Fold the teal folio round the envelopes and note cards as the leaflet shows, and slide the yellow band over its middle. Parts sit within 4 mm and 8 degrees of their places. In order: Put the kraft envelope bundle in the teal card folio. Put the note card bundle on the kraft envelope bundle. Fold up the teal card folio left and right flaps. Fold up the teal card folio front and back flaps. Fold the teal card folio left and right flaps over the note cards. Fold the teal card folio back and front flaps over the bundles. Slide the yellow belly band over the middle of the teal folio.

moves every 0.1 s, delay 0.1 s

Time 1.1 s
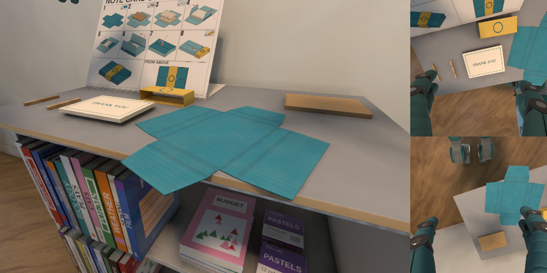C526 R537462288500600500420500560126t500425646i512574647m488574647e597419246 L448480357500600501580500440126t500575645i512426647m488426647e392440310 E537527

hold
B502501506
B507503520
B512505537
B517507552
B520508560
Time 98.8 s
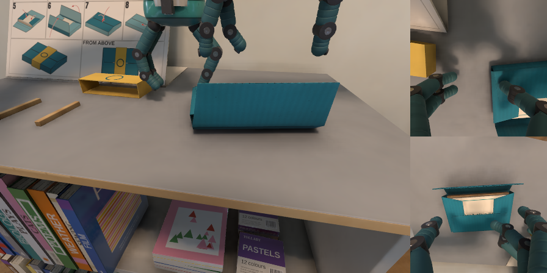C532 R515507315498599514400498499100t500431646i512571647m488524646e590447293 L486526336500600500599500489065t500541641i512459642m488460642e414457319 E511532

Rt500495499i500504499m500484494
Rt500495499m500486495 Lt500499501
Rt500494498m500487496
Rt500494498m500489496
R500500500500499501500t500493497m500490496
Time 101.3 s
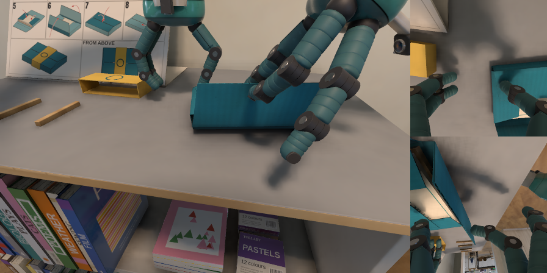C532 R513521300446584498495494400106t500413640i512576646m488495636e615468276 L485526336500600500599500489065t500542641i512459642m488460642e414457319 E511532

R499498528e492496509 Lt500502501
R498499527e490497510
R498502526m500499500
R496505524
R495508521 Lt500502500
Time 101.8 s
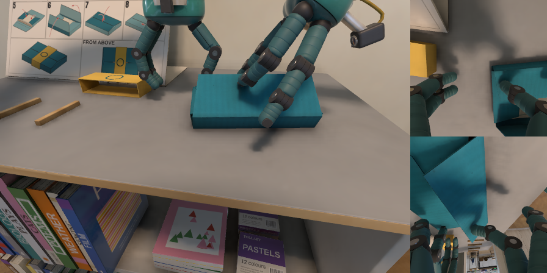C532 R512521315446584498494494400106t500413640i512576646m488495636e610469281 L485525336500600500599500489065t500542641i512459642m488460642e414457319 E511532

R494510518m500498500 Lt500503500
R494511515
R495511512
R496511509m500499499
R497510507m500501499
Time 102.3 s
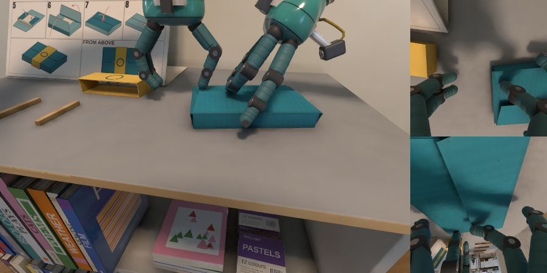C532 R509526323446584498494494400105t500413640i512576646m488493636e604473285 L485526336500600500599500489066t500542641i512459642m488460642e414457319 E511532

R498508505m500502499 Lt500502501
R499505503m500504500
R500503502m500505502
Rm500506504
R500502500500500499500m500504505
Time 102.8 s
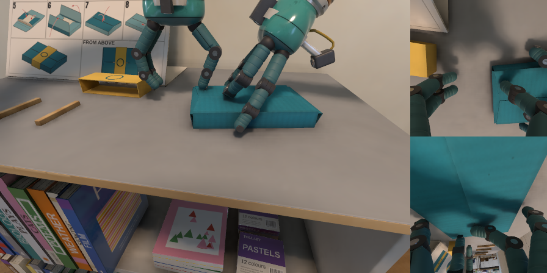C532 R508528325446584498494494400106t500413640i512576646m488495634e603475286 L485526336500600500599500489066t500542641i512459642m488460642e414457319 E511532

Rm500501504
Rm500499503
Rm500498503
L501501500
R500502500m500501503 L501500500
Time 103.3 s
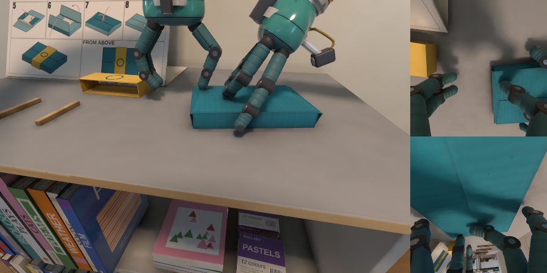C532 R508528325447585498494495400104t500413640i512576646m488492636e602474286 L485526336500600500599500489066t500542641i512459642m488460642e414457319 E511532

Rm500504503
Rm500507503
Rm500509503
Rm500509502
Rm500509502
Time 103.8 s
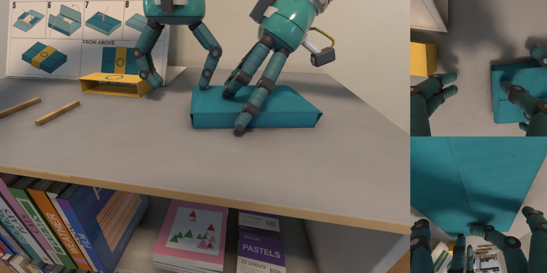C532 R508528325447585499494495400105t500413640i512576646m488494636e602474286 L485525336500600500599500489067t500543641i512459642m488460642e414457319 E511532

R500502499t500507503i500497500m500509503
Ri500485505m500507505 Lt500501500
Rt500509504i500482505m500501503
Rt500511504i500482504m500495501
Rt500512504i500486502m500492500
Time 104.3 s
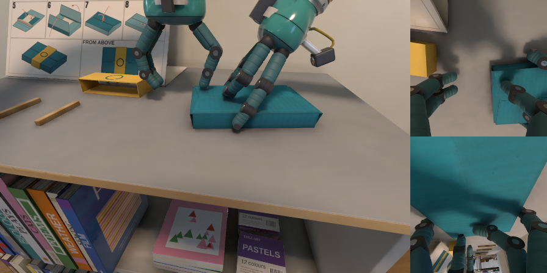C532 R508528325447585498494494400093t500421644i512564649m488497636e602474286 L486525336500600500599500489067t500543641i512459642m488460642e414457319 E511532

Rt500511503i500482503m500492500
Rt500515504i500482503
Rt500520505m500498500 Lt500500499
Rt500526506m500504501
Rt500526506m500508502 Lt500499500
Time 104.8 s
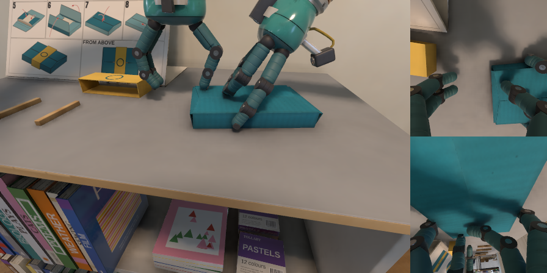C532 R508528325447585499494495400081t500428645i512563649m488489635e602474286 L486525336499600500599501488067t500543641i512459642m488460642e414457319 E511532

Rt500526505m500507500
Lt500498500
R500502497499500500500t500514502m500502502
R500502498t500516502m500501503
Rt500520502m500500503 L500500500
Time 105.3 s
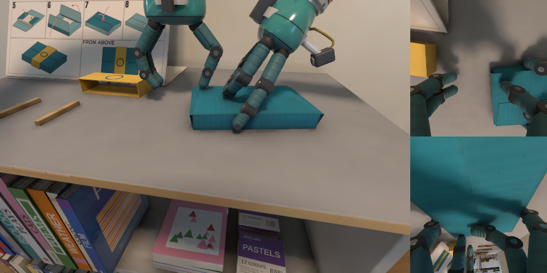C532 R508528325447585499494495400081t500433646i512568648m488494635e603474286 L486525336500600500599500488066t500542641i512459642m488460642e414457319 E511532

Rt500521503m500501503 L500493500t500499500
Rm500501503 L499485501
Ri500480504m500502504 L495475501503501499500
L488469502506501499500
L476473504511502498500
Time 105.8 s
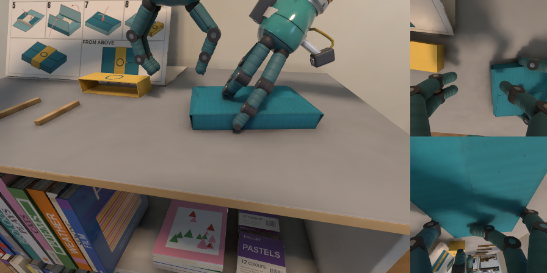C532 R508528325446584499494495400080t500434646i512568648m488493635e602474286 L484517336500600503599500488065t500541641i512459642m488460642e413454318 E511532

Rm500502501 L465482506516504497500
Rm500503501 L455490508520504496500
Ri500483504m500505502 L451495508521504496500e445490459
Ri500482504m500505503 L452497508521505496500
Rt500519503i500481504m500505504 L455497507520505496500
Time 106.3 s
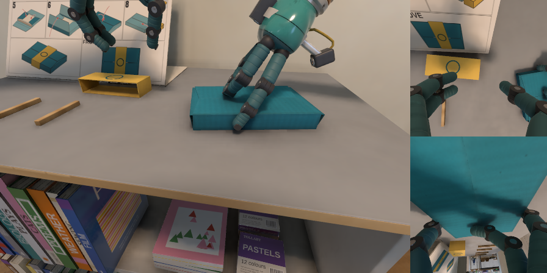C532 R508528325446584499494495400080t500435646i512569648m488495635e603475286 L463510341508593536598499481065t500541641i512459642m488460642e390447303 E511532

Rt500518503i500479505 L465498505516503497500
L477498503511502498500
L489499502
L496500501
L500501501500500500500
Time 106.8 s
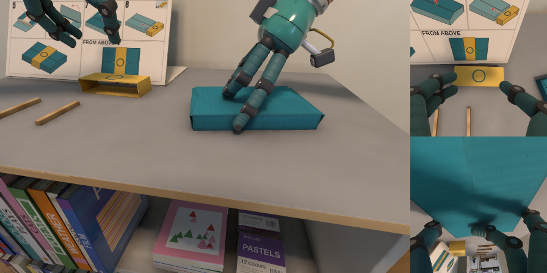C532 R508528325446584499494495400080t500436646i512570648m488495635e603475286 L449508343513583554597500476065t500541641i512459642m488460642e374445284 E511532

hold
L500500500
Lt500501500
Lt500508502i500493501m500492502
Lt500528501i500473501m500472501
Lt500547493i500455495m500455495
Lt500550485i500449486m500449486
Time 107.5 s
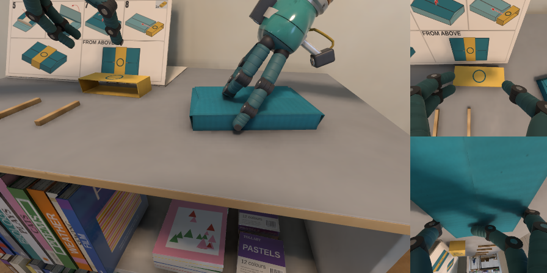C532 R508528325446584499494495400080t500436646i512570648m488495635e602475286 L449508343513583554597500476082t500550643i512451644m488451644e374445284 E511532

Li500465486m500465486
Lt500517490
Lt500509492i500491494m500492494
Lt500506494i500495497
hold
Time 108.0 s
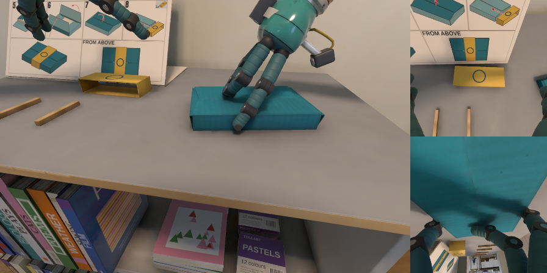C532 R508528325446584499494495400080t500436646i512570648m488495635e602475286 L449508343513583554597500476126t500599629i512401631m488402631e374445284 E511532

L500502501t500494506i500511507m500509506
L501506502t500488510i500514508m500513508
L502511503t500488510i500512507m500513508
L502517505t500487510i500510507m500510507
L502521506500499500500t500489508i500510507m500505504
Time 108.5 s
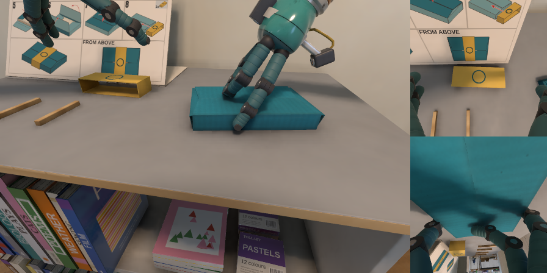C532 R508528325446584499494495400080t500436646i512570648m488495635e602474286 L449511344513583554597500476126t500592634i512410636m488411637e374446286 E511532

L503523507t500495504i500505504m500505504
L503522508t500495503i500506504m500505503
L503520508t500495502i500504502m500505503
L502518507t500498501m500503501
L502515507t500497502i500504502m500504502
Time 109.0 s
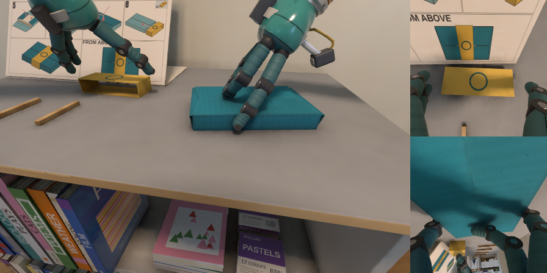C532 R508528325446584499494495400080t500436646i512570648m488495635e602474286 L451523348513583554597500477126t500581642i512419643m488419643e377452291 E511532

L502512506t500501500i500500501m500501500
L501508504i500499500m500499500e505501505
L500505502
hold
hold
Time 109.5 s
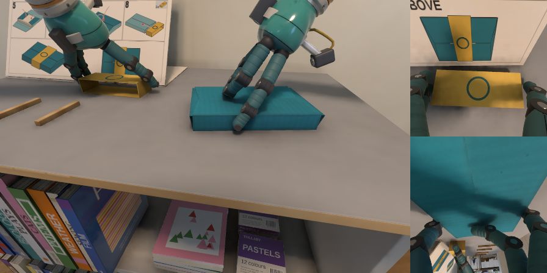C532 R508528325446584499494495400080t500436646i512570648m488495635e602475286 L451528351513583554597500477126t500581643i512420644m488420643e379454294 E511532

hold
Lt500491503i500510503m500509503
Lt500494502i500504501m500503501
Lt500497502i500503502m500504502
Lt500498501i500502501m500504501
Li500505502m500505502
Lt500501499i500507502m500506502
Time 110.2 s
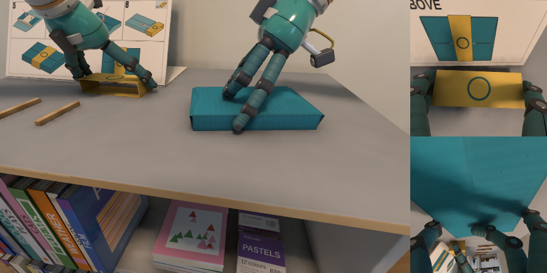C532 R508528325446584499494495400080t500436646i512570648m488495635e602475286 L451528351513583554597500477126t500575645i512425646m488426646e379454294 E511532

hold
Lt500498501i500507500m500507501
Lt500495503m500505501
Li500505500m500503500
Lt500495502
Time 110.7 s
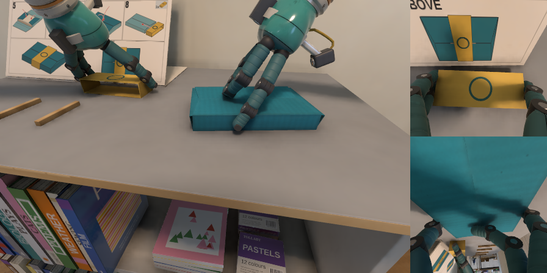C532 R508528325446584499494495400080t500436646i512570648m488495635e602475286 L451528351513583554597500477126t500577644i512432646m488431647e379454294 E511532

hold
hold
R500501498499500500500 L500496501
R501500498500500501500 L500490500
R501498499500500502500 L501482499500501501500
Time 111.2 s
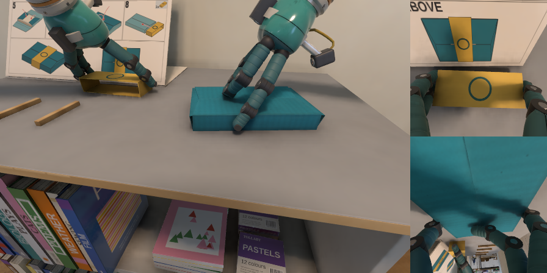C532 R508528325446584499494495400080t500436646i512570648m488495635e603475286 L451527351513583554597500477126t500576645i512432646m488431646e379454294 E511532

R501496500500500503500 L503478498499504501500
R501495500501500504500 L506479495498509503500
R502495500501500504500 L509482491497515504500i500506502
R502495500501500503500 L513489486496520504500
R500496500500500502500 L515495484496523503500
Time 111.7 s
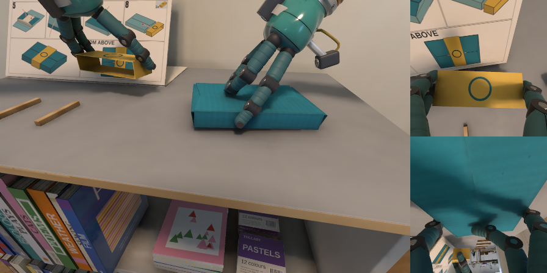C532 R509527325441581500494496400080t500436646i512571647m488496636e605476283 L455517348517586549592504461126t500576645i512432646m488431646e378449292 E511532

R500498500500500501500 L517498483497524503500
L517499482497524503500
L518500481497525503500
R500499500 L518500482497525503500
L518500482496524503500e506498508
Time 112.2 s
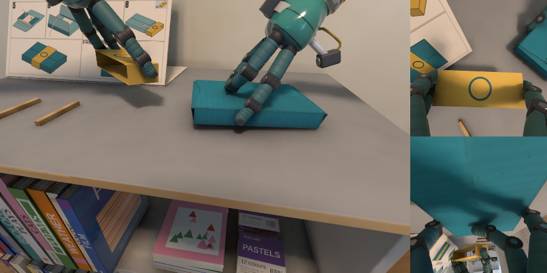C532 R509526325440580500494496400080t500436646i512571647m488496636e606476283 L464516337530590533565506424126t500576645i512432646m488431646e379448292 E511532

L518500482496524503500e509497510
L518500482497525502500
L517500482497524502500
L516501484497523502500
L515504486497522501500
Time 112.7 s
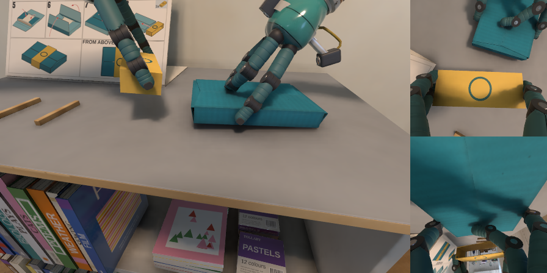C532 R509526325440580500494496400080t500436646i512571647m488496636e606476283 L474516327536593512525503403126t500576645i512432646m488431646e383448298 E511532

L511505490498517500500
L506505494499510500500
L502503497500505500500
hold
hold
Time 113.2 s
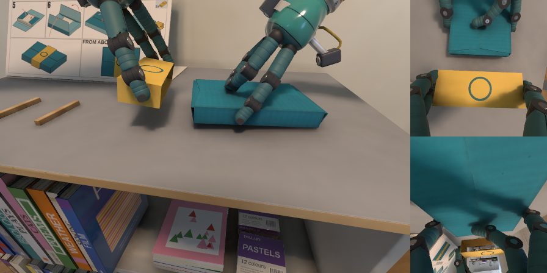C532 R509526325440580500494496400080t500436646i512571647m488496636e606476283 L478519323536593501502501400126t500576645i512432646m488431646e387450302 E511532

L503501500500500502500
L506503501500500505500
L511506501499500509500
L514507501499500511500
L514506501500500509500
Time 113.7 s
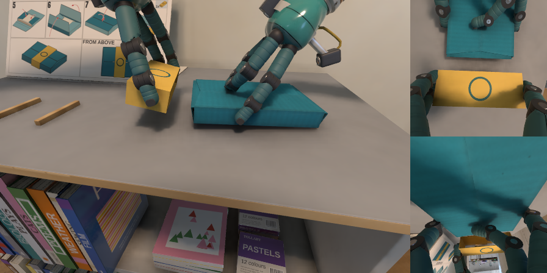C532 R509526325440580500494496400080t500436646i512571647m488496636e606476283 L481520324530596501502500400126t500576645i512432646m488431646e392451306 E511532

L512506501500500507500e524499514
L508504500
L505502500
hold
hold
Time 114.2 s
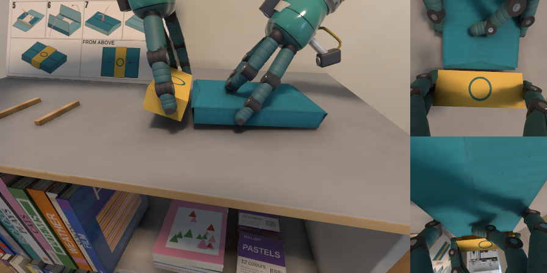C532 R509526325440580500494496400080t500436646i512571647m488496636e606476283 L486523324519598500502500400126t500576645i512432646m488431646e402451313 E511532

hold
L502500500
L505501500
L507501500
L507502500500500501500
L505503500
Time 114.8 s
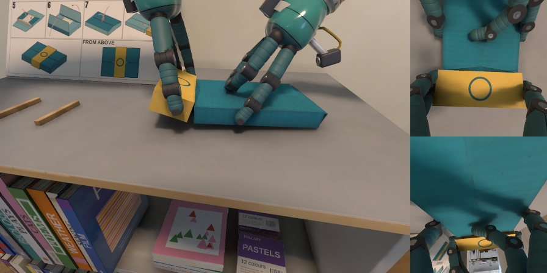C532 R509526325440580500494496400080t500436646i512571647m488496636e606476283 L488523324520598500502500400126t500576645i512432646m488431646e404452314 E511532

L502504500
L500504500
hold
Rm500498500 L500502500
Rm500497499
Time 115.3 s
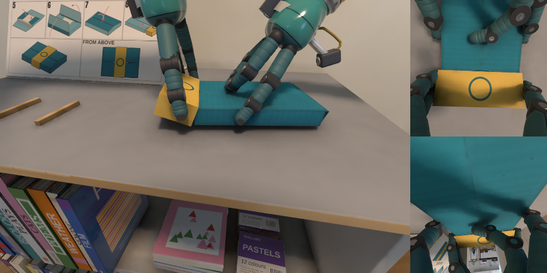C532 R509526325440580500494496400080t500437646i512571647m488496636e606476283 L489525324519598500502500400126t500576645i512432646m488431646e406453315 E511532

Rm500496499
Ri500482505m500496500
hold
Ri500481505m500499501
L500501499500500494500
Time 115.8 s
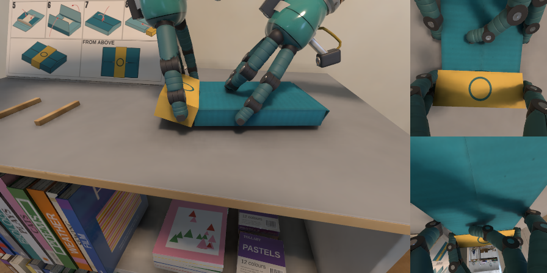C532 R509526325440580500494496400078t500437647i512572647m488492636e606476283 L489525324519598500502500400126t500576645i512432646m488431646e406453315 E511532

L500503500500499487500
L500504500500499484500
L501504500500500484500
L503502500500500487500
L503502500500500490500
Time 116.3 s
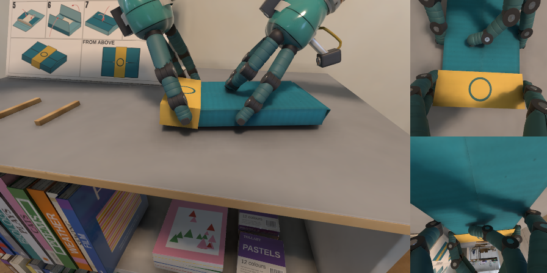C532 R509526325440580500494496400077t500437647i512572647m488491636e606476283 L490526324541591501502500400126t500576645i512432646m488431646e396456310 E511532

hold
L500501500500500498500
hold
L500500500
Lt500495502
Lt500491504i500508502m500503501
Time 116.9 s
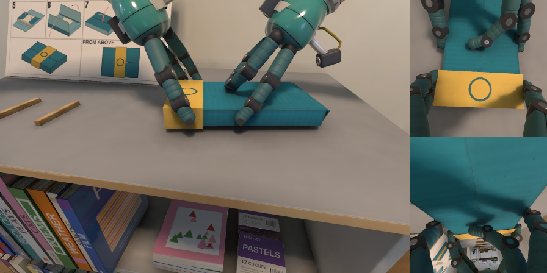C532 R509526325440580500494496400077t500437647i512572647m488491636e606476283 L491527324547588501502500400126t500576645i512432646m488431646e393458307 E511532

Lt500488504i500510502m500504501
Lt500488504i500511502m500506501
hold
L502500500500500501500t500490503i500512502
L504500500500499503500i500512503
L505500500499499504500
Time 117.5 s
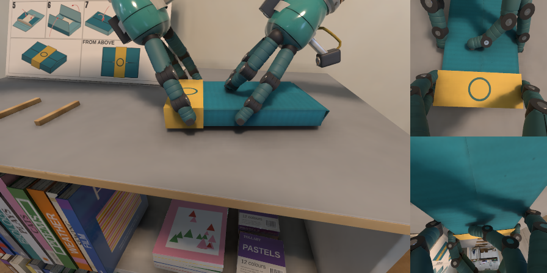C532 R509526325440580500494496400077t500437647i512572647m488491636e606476283 L491527324547588501502500400124t500573646i512432646m488432646e393458308 E511532

L505500499499499504500
hold
Rm500504500
Rt500517502m500507500 L500500500
Rt500518502m500507500
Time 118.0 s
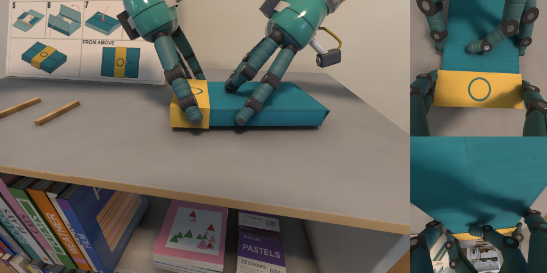C532 R509526325440580500494496400077t500437647i512572647m488492636e606476283 L493526324543590501504499400124t500573646i512432646m488432646e396458310 E511532

Rm500504501
Rm500499501 L502501500
R499500500500501499500i500478506m500497501 L505502500e504499503
R499501500500501498500 L506503500500500499500e505499503
R499502500500500497500 L506504500
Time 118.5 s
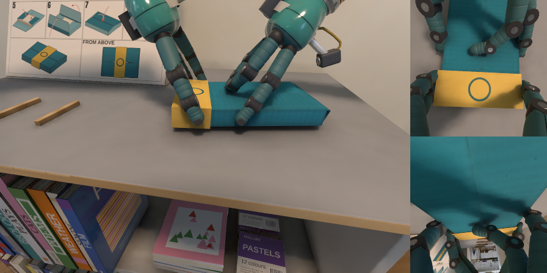C532 R509526325440580500494496400079t500438647i512573647m488496636e606476283 L494527324543590501504499400124t500573646i512432646m488432646e397458311 E511532

R499502500501500497500m500498500 L504504500500500498500
R499502500501500497500 L502503500
R499501500500500497500m500498499 L500502500500500499500t500492503i500513503
R499501500 L500502500
Rm500499500 L500502500
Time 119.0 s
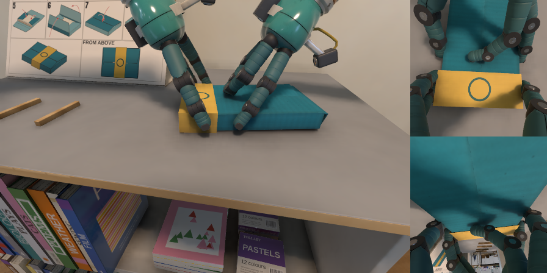C532 R508527325445583501493496400078t500438647i512573647m488494636e604475285 L495528324545589501504500400124t500573646i512432646m488432646e398459311 E511532

Rm500500501
R501500500500500499500
hold
Rt500503501i500495502m500502501
Rt500500502i500504498m500503502
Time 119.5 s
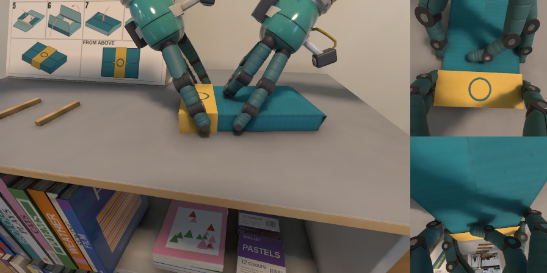C532 R508528325445584501493496400078t500439647i512573647m488493635e603475285 L495529324545589501504500400125t500574645i512433646m488432646e398459311 E511532

Rt500496500i500506497m500504502
Rt500497500i500506497m500505503
Rt500494499i500503499m500505503
Rt500494499i500498501
R500501500t500494499i500496502m500502502 Lm500504501
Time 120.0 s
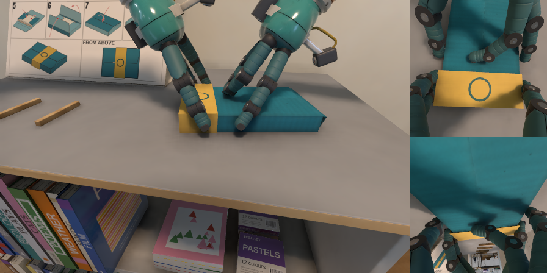C532 R508527325446584501493496400087t500434647i512579644m488496636e604475285 L495529324545589501504500400125t500574645i512433646m488432646e398459311 E511532

Rt500494498m500500501
Rt500494498m500499500
Rt500494498m500497499
Rt500495499m500496498
Rt500495498m500495497
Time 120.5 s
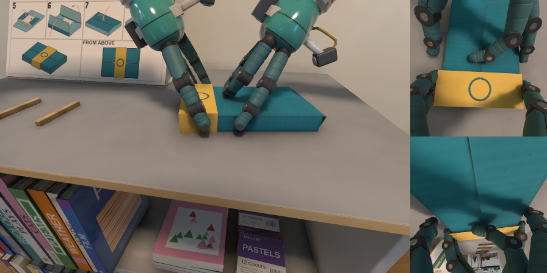C532 R508528325446584501493496400094t500424645i512576646m488496637e603475285 L495529324545589501504500400125t500574645i512433646m488432646e398459311 E511532

Rt500495498
Rt500494497
R500500500m500502500
R501497498t500495498m500503502
R504495495499499499500t500496498
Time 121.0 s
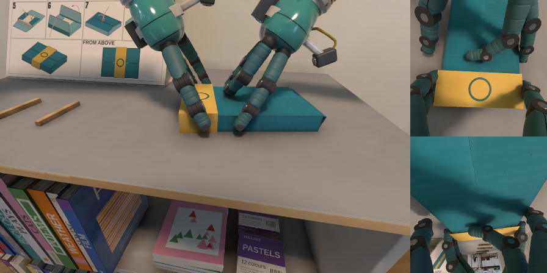C532 R508528325446584501493496400099t500417642i512576646m488491634e603475285 L495529324545589501504500400125t500574645i512433646m488432646e398459311 E511532

R512494495498499499500t500496497e509490495
R522495496t500497498e514491490
R531497498t500499499m500501500
R536499499t500501501
R536501501
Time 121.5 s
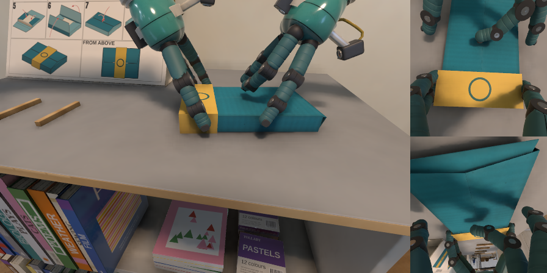C532 R517525323446584499494495400107t500411638i512576646m488494636e610472281 L495529324545589501504500400125t500574645i512433646m488432646e398459311 E511532

R530503501t500502501
R519507500t500502501
R509508500
R503508500
R501506500
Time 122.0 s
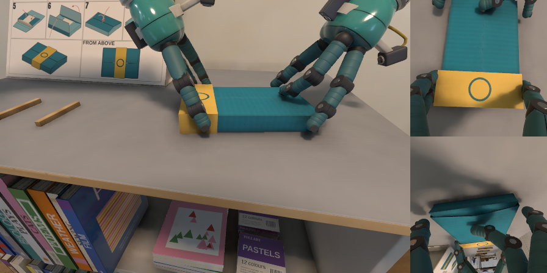C532 R530528323446584499494495400104t500414640i512576646m488495636e617472273 L495529324545589501504499400125t500574645i512433646m488432646e398459311 E511532

hold
Rm500501502
Rm500502503
Rm500502504
Rt500509504i500497500
R501503501499500499500t500511505i500491502m500503504
Rt500512505i500482505m500504504
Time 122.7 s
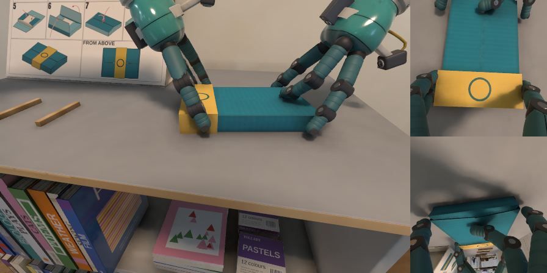C532 R530528323446584499494495400099t500418642i512574646m488494636e617473273 L495529324545589501504500400125t500574645i512433646m488432646e398459311 E511532

R500504500t500512504i500482505m500505504
Rt500511503i500483503m500505503
Rt500513504i500482503
Rt500517504m500505502
Rt500521505i500482503
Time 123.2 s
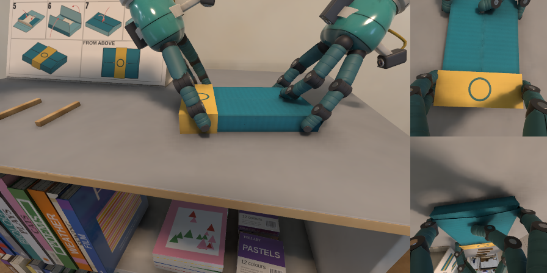C532 R530528323446584499494495400085t500427645i512563649m488495636e617473273 L495529324545589501504499400125t500574645i512433646m488432646e398459311 E511532

Rt500524505m500504501
Rt500526505m500502501
Rt500526505m500499501
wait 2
Lt500490504i500514503
L501501500t500488504i500515503m500506501
L503501500
